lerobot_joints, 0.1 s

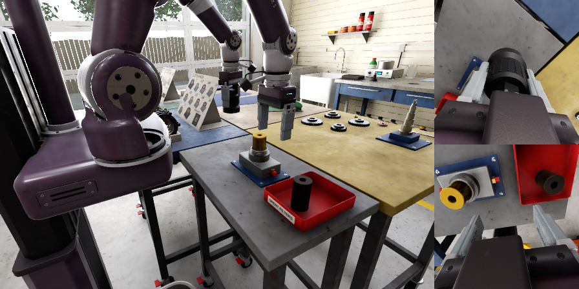R joints -9 20 21 102 1 38 9, 432 -125 191, 0 1 -100, -1 -100 -1, 85. L joints -1 25 19 91 -1 45 115, 479 186 206, -1 1 -100, 92 40 0, 58. Torso joints 818. Base. Camera 40 -572 407, 40 82 -40, 89 -45 -5
{"right_j1.pos": -9.4, "right_j2.pos": 19.5, "right_j3.pos": 21.0, "right_j4.pos": 101.8, "right_j5.pos": 0.9, "right_j6.pos": 37.6, "right_j7.pos": 9.2, "right_grip.pos": 91, "left_j1.pos": -0.6, "left_j2.pos": 24.7, "left_j3.pos": 19.0, "left_j4.pos": 91.1, "left_j5.pos": -0.5, "left_j6.pos": 45.4, "left_j7.pos": 114.7, "left_grip.pos": 62, "t1.pos": 817.8, "forward.pos": 0.0, "left.pos": 0.0, "turn_left.pos": 0.0}

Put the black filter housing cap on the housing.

{"right_j1.pos": -2.0, "right_j2.pos": 15.6, "right_j3.pos": 22.6, "right_j4.pos": 106.5, "right_j5.pos": 0.6, "right_j6.pos": 35.3, "right_j7.pos": 2.0, "right_grip.pos": 97, "left_j1.pos": -7.7, "left_j2.pos": 24.7, "left_j3.pos": 19.0, "left_j4.pos": 90.9, "left_j5.pos": 0.2, "left_j6.pos": 45.6, "left_j7.pos": 121.3, "left_grip.pos": 52, "t1.pos": 817.5, "forward.pos": 0.0, "left.pos": 0.0, "turn_left.pos": 0.0}
